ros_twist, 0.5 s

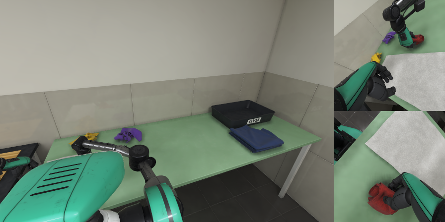R 549 23 51, 0 -71 -71, -1 71 -71, 15, tips 17 34 125, 19 64 128, 4 64 127, -14 64 125, -28 90 109. L 537 326 149, 6 -6 -100, -71 70 -9, 19, tips 15 -30 124, 21 -64 125, 4 -64 126, -13 -64 121, -28 -66 109. Base. Camera -192 -113 774, 84 -31 -45, -34 -94 1

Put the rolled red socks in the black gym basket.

right_twist: {linear: {x: 0.000, y: 0.005, z: 0.010}, angular: {x: 0.10, y: 0.00, z: 0.00}}
right_gripper: {position: 0.096}
right_thumb: {thumb_x: 0.001, thumb_y: -0.056, thumb_z: -0.008}
right_index: {index_x: 0.003, index_y: 0.052, index_z: -0.010}
right_middle: {middle_x: 0.001, middle_y: 0.054, middle_z: -0.006}
right_ring: {ring_x: 0.005, ring_y: 0.042, ring_z: -0.009}
right_little: {little_x: -0.003, little_y: 0.019, little_z: -0.009}
left_twist: {linear: {x: 0.000, y: 0.000, z: 0.000}, angular: {x: 0.00, y: 0.00, z: 0.00}}
left_gripper: {position: 0.019}
left_thumb: {thumb_x: 0.000, thumb_y: 0.000, thumb_z: 0.000}
left_index: {index_x: 0.000, index_y: 0.000, index_z: 0.000}
left_middle: {middle_x: 0.000, middle_y: 0.000, middle_z: 0.000}
left_ring: {ring_x: 0.000, ring_y: 0.000, ring_z: 0.000}
left_little: {little_x: 0.000, little_y: 0.000, little_z: 0.000}
cmd_vel: {linear: {x: 0.000, y: 0.000}, angular: {z: 0.000}}
